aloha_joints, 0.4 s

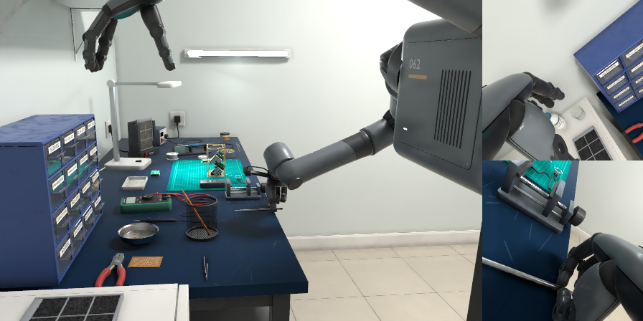R joints -35 52 0 113 11 -87 117, 271 -573 -2, -1 -1 -100, -21 -98 1, 0, tips 17 35 107, 24 51 108, 6 44 73, -13 40 65. L joints 109 31 -70 67 -104 86 -121, 598 -102 446, 0 0 -100, -100 0 0, 96, tips 17 13 122, 29 -106 123, 6 -107 125, -18 -107 121. Torso joints 657. Camera 491 606 454, -10 -97 -24, -100 10 1
[1.908, 0.538, -1.222, 1.163, -1.816, 1.497, -2.109, 1.00, 0.017, 0.013, 0.122, 0.029, -0.106, 0.123, 0.006, -0.107, 0.125, -0.018, -0.107, 0.121, -0.619, 0.904, -0.008, 1.972, 0.195, -1.511, 2.049, 0.00, 0.017, 0.035, 0.107, 0.024, 0.051, 0.108, 0.006, 0.044, 0.073, -0.013, 0.040, 0.065, 0.657]

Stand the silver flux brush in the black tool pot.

[1.908, 0.539, -1.222, 1.163, -1.816, 1.498, -2.108, 1.00, 0.017, 0.013, 0.122, 0.029, -0.106, 0.123, 0.006, -0.107, 0.125, -0.018, -0.107, 0.121, -0.629, 0.907, 0.012, 1.997, 0.205, -1.530, 2.040, 0.00, 0.018, 0.038, 0.106, 0.024, 0.048, 0.107, 0.006, 0.044, 0.069, -0.013, 0.040, 0.061, 0.657]
